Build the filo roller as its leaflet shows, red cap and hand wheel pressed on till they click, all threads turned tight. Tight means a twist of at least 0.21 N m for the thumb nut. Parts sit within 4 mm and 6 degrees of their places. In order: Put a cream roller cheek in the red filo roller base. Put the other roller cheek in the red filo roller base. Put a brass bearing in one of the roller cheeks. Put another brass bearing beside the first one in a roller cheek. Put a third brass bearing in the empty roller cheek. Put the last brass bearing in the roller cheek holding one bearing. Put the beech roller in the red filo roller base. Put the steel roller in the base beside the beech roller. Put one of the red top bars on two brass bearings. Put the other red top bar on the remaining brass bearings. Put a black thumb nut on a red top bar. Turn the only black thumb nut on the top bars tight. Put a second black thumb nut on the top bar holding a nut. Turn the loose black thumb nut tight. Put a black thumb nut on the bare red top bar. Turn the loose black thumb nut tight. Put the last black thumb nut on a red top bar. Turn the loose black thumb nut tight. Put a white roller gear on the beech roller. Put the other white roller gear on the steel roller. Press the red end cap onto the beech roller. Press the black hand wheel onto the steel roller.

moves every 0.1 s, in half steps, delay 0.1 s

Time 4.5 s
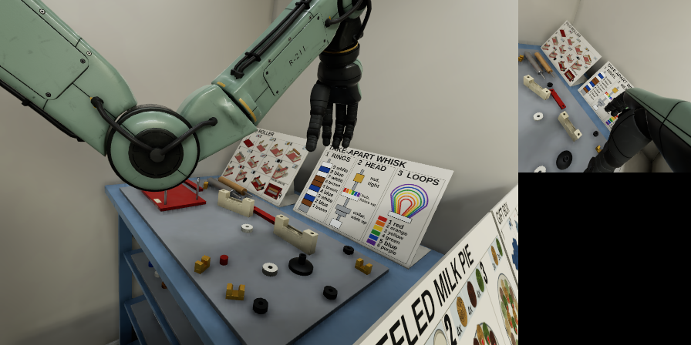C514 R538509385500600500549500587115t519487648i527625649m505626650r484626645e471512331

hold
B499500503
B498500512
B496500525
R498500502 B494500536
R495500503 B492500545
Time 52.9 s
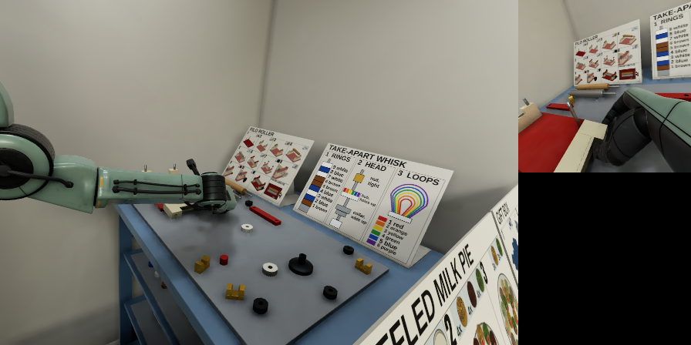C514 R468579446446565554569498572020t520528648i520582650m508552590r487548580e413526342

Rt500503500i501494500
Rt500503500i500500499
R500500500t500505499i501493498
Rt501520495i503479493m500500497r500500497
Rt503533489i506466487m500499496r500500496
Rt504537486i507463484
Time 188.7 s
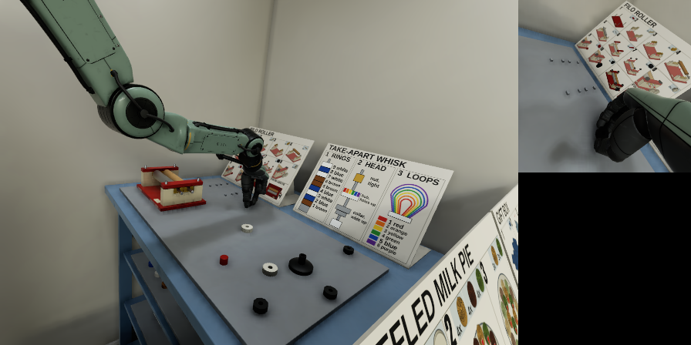C514 R503580470500600500533500594019t519536649i531573650m508574649r487549574e440505379

R500490500t502512497r500501497
R500474500m499494498r500501497
R494458499500496500500t502513497i498493498r500501497
R484444497500490500500r500501497
R469444493500478500500t502514497i498492498r500501498
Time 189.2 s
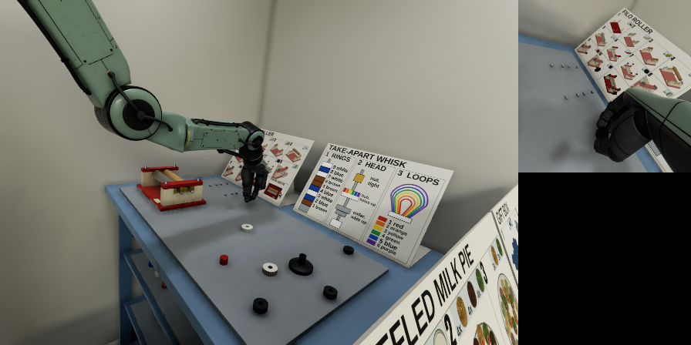C514 R502573470500600500531500595019t519535649i531573650m508574649r487550569e439506378

R451456489500462502500t502515496m500494498r500501499
R435464488500450502500i499491497
R425462486500442502500
R418462484500436502500m500493497
R416460484500434502500
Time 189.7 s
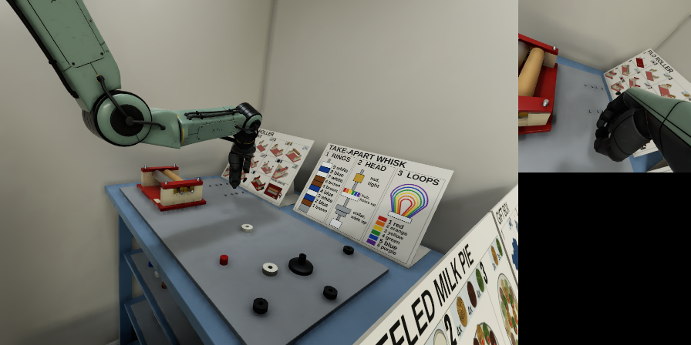C514 R486561467501600500489500599019t519536649i531573650m508574650r486551568e436509374

R416460484498436502500
R418462484497436503500
R419470486497436503500
R423484487499440504500
R441502489499454504500
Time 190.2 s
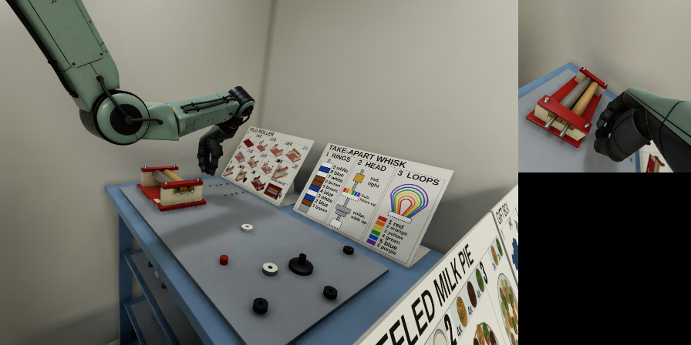C514 R464551462501600500435501576019t519536649i531573650m508574649r486551568e434509376

R469520493498474502500
R488522497498490502500
R496512499
hold
R500500500
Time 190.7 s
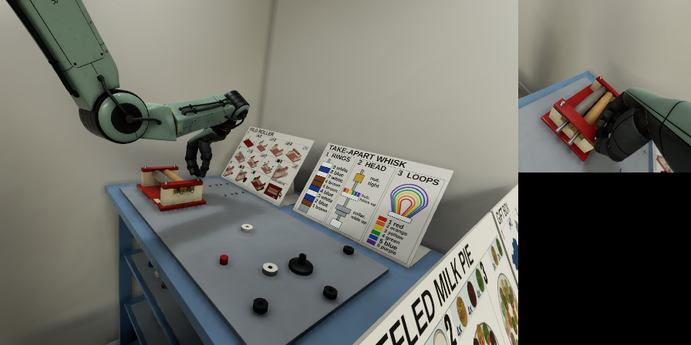C514 R457555461500600500423500563019t519536649i531573650m508574649r486551568e432508378

hold
R495500493
R487502483
R481506475
R481514475
R486518481
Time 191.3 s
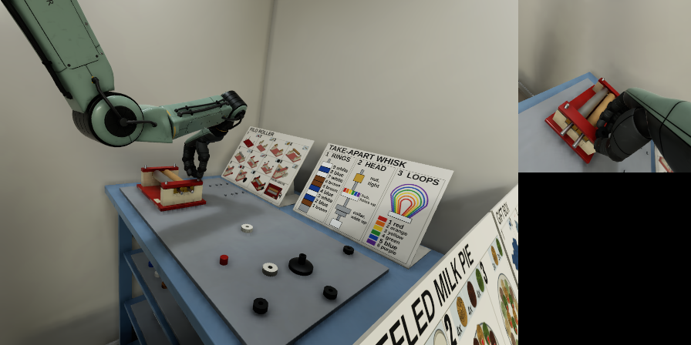C514 R455555458500600500423500564019t519536649i531573650m508574649r486551568e430510375

R494518490
hold
R502496502
R505486507
R511480515
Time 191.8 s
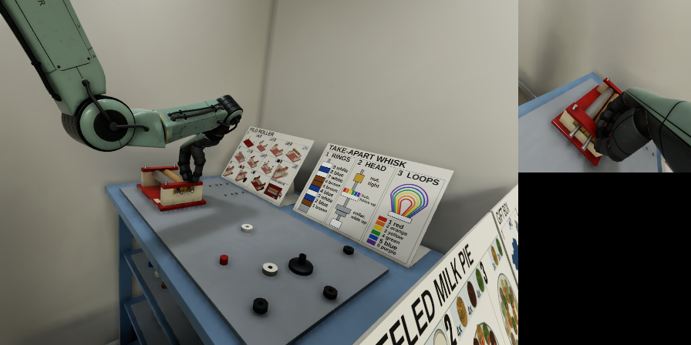C514 R453558455500600500423500564019t519536649i531573650m508574649r486551568e428512372

R518482522
R519490527
R516498522
hold
hold
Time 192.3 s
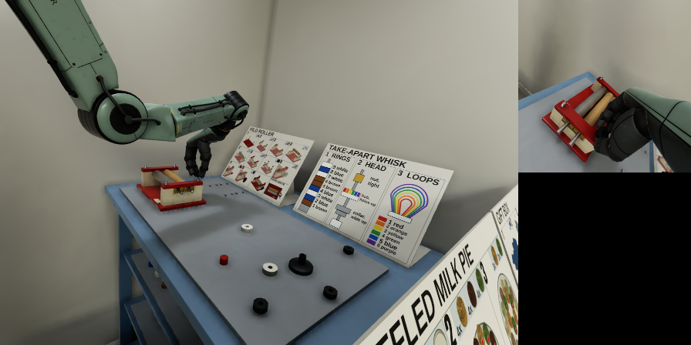C514 R457555461500600499423500563019t519536649i531573650m508574649r486551568e432508378

R498498498
hold
R500504500
R502512502500500502500
R502516502499500504500
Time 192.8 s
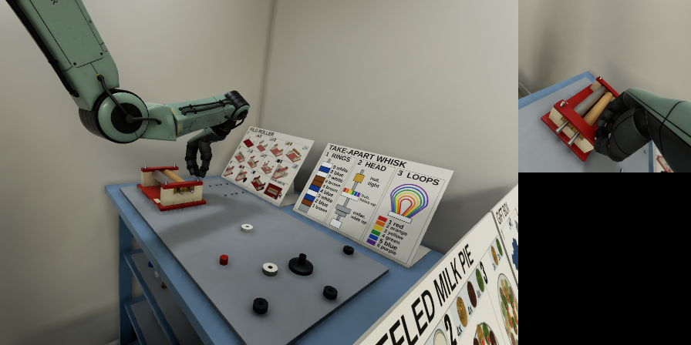C514 R457555461500600500423500564019t519536649i531573650m508574649r486551568e432508378

R502516500
R500514500
hold
hold
R498504500t501512497i499494498m500495498
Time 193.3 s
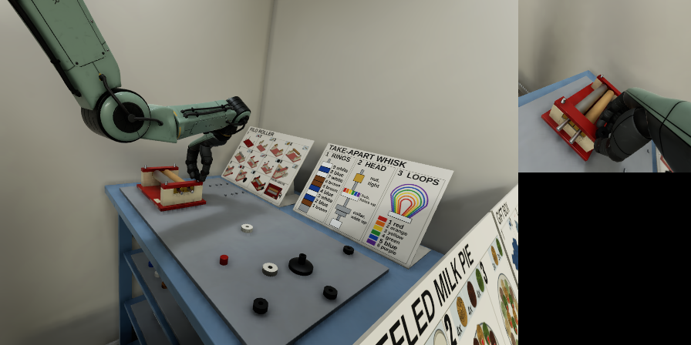C514 R457558461498600499423499564019t519535649i531572650m508574649r486551568e433508379

Rt500504499i500498499m500498499
Rt500499500i500501500m500501500
hold
Rt500499500i500501500m500501500
Ri500501500m500501500
Rt500498500i500503500m500503500
Rt501494500i500509500m500507500r500499503
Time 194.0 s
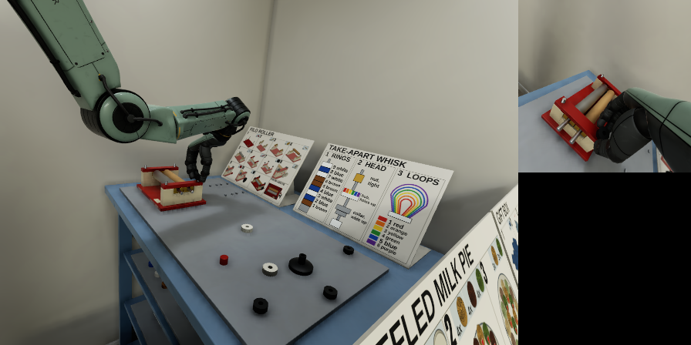C514 R457559461498600499423499564023t519533649i531574650m508576649r486551568e433508378

Rt501490499i500511500m500510500r500498507
Rt501490500i500512500m500511501r500497508
Rt500491500i499511500m500511500r500498508
Rt500495500m500507500
Rt500498500r500500503
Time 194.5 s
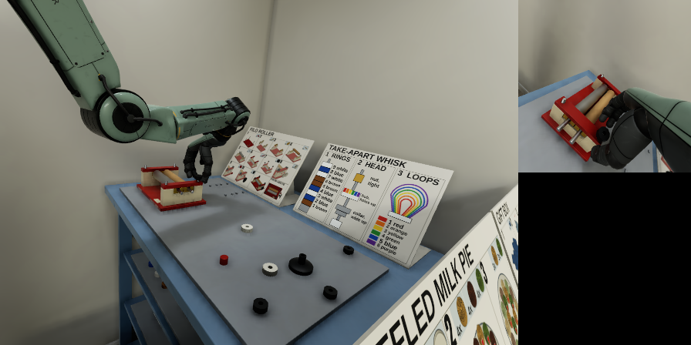C514 R457559461498600499423499564051t519521649i531591650m508590650r487548577e433508378

Ri500501500
Rr500500501
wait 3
R500500502
R496500509
R490502518
R489502520
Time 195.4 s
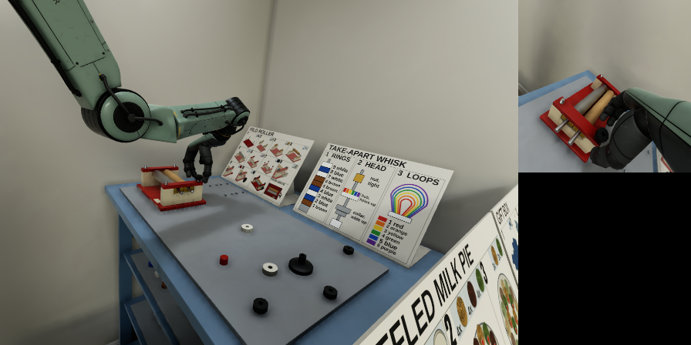C514 R456559463498600499423499564054t519519649i531593650m508592650r487548579e433508379

R489500514
R473498500
R455498488
R449498499t502505500
R456498521t503510500
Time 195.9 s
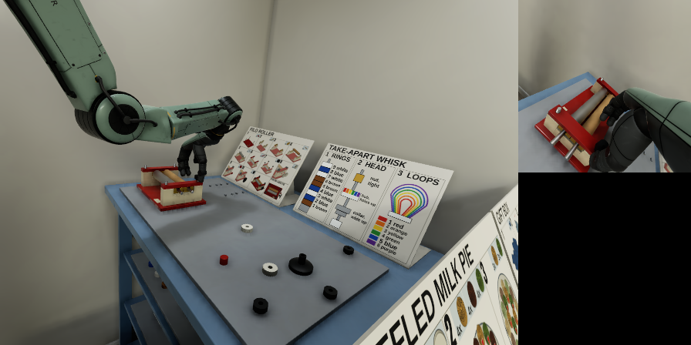C514 R450559463499600499423500564062t518511649i531593650m508592650r487548579e430509378

R475500538t500513499
R498502545t497512499
R523502536t495507499
R538502514t497500500
R541500493t499496500
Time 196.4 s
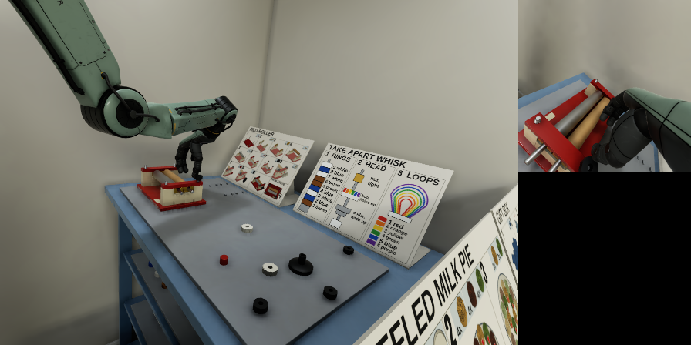C514 R448559472498600499423500564048t520525648i531593650m508592650r487548579e430507384

R534500475t500493501
R519500461t501490501
R502500455t504488502
R480500463t508490501
R460500475t511496501
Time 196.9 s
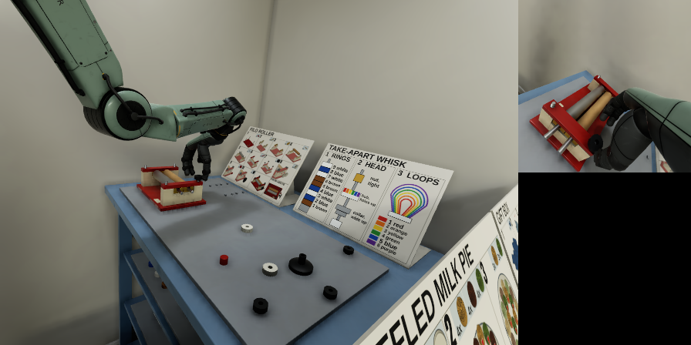C514 R454559465499600499423499563057t513516648i531593650m508592650r487548579e432507381

R453498500t509501500
R460500524t506506500
R477502538t501507500
R499502541t498508500
R522502529t495505500
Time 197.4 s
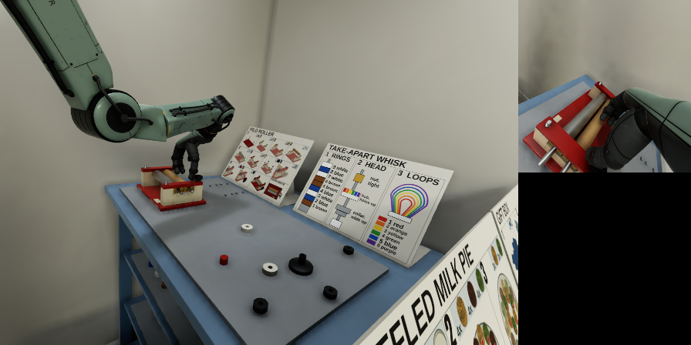C514 R445559469498600499423500564056t527517649i531593650m508592650r487548579e428509380

R538502514t493503500
R544502495t492499500
R540502476t492493500
R525502460t495488501
R504502452t500485501
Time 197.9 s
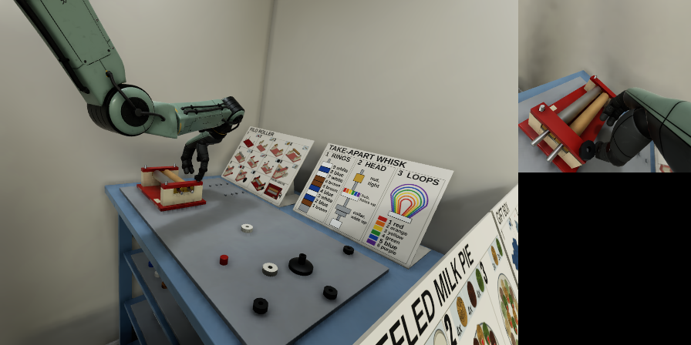C514 R454559469499600499423499563046t512527647i531593650m508592650r487548579e433506383

R480500459t505487501
R462500475t509493501
R457500501t510500501
R460500524t508505501
R477502538t505510500
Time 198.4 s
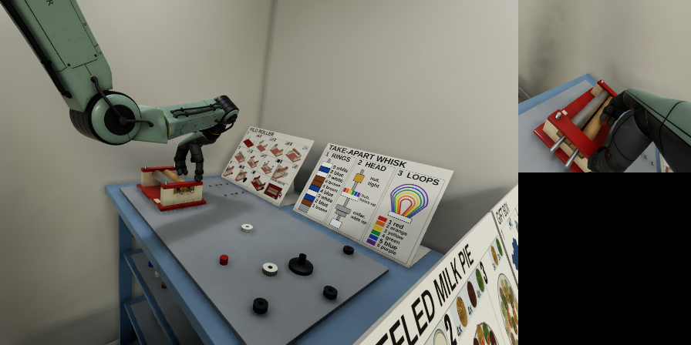C514 R447559464499600499423499564066t521507649i531593650m508592650r487548579e429510378

R499502541t500513500
R521500533t495511500
R537502518t492506500
R544502495t491501500
R540502476t491496500
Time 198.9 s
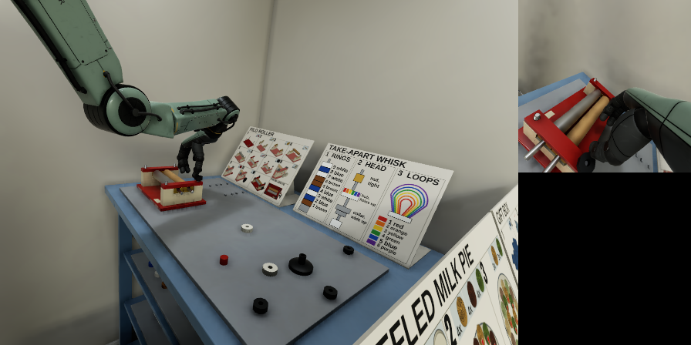C514 R449559472498600499423499564045t524528648i531593650m508592650r487548579e431506384

R523502460t494490501
R504502454t499486501
R482500461t505486501
R463500473t510491501
R453500498t513498501
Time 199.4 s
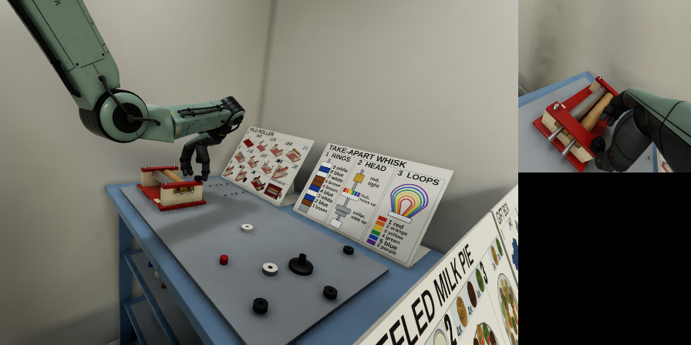C514 R452559464499600500423499563061t510513648i531593650m508592650r487548579e431508379

R458500522t511506501
R475502538t507511500
R497502542t501513500
R521502533t496511500
R537502516t493506500
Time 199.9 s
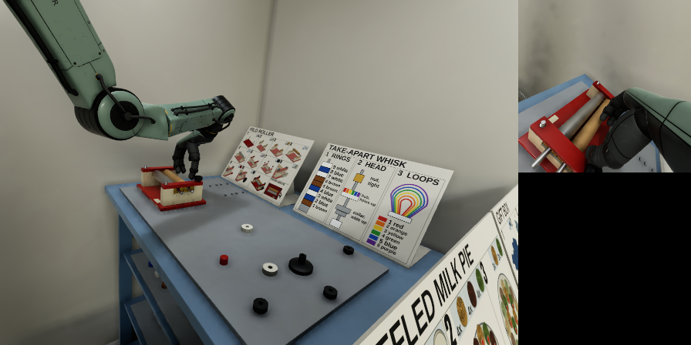C514 R445559471498600499423500564054t528520649i531593650m508592650r487548579e429508382

R542502495t492501500
R538500476t493496500
R525500460t495490501
R506502454t500486501
R482502459t505484502
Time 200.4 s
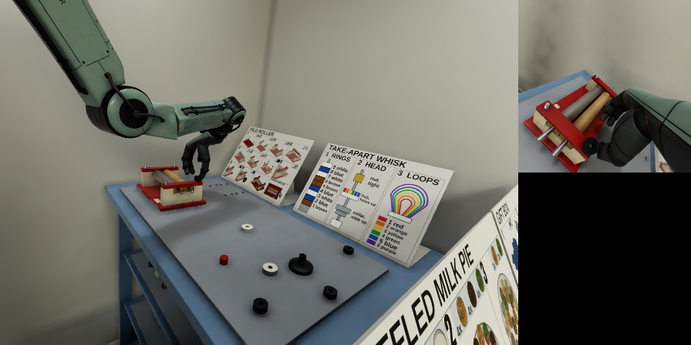C514 R454559468499600500423499563043t510530647i531593650m508592650r487548579e433506383

R463500471t511487502
R454500496t514496502
R457500519t512505501
R474502535t507510500
R493502543t502513500
